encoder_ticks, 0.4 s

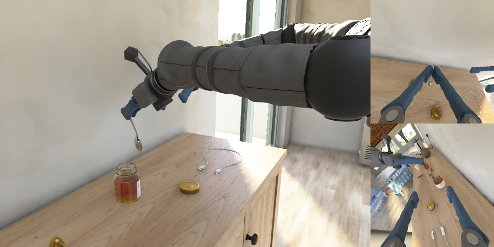R joints 40 94 -56 84 -35 68 -87, 503 -514 234, 55 71 -43, 61 -70 -38, 80. L joints 86 -11 -91 59 -120 38 29, 643 -340 246, 43 -72 -54, -74 -63 25, 1. Camera 649 480 445, -18 -95 -27, -98 18 0
2503,3119,1412,3007,1653,2825,1060,80,3031,1926,1016,2725,679,2478,2373,1

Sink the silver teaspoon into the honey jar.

2503,3119,1413,3007,1652,2825,1060,80,3048,1916,960,2730,575,2456,2371,0
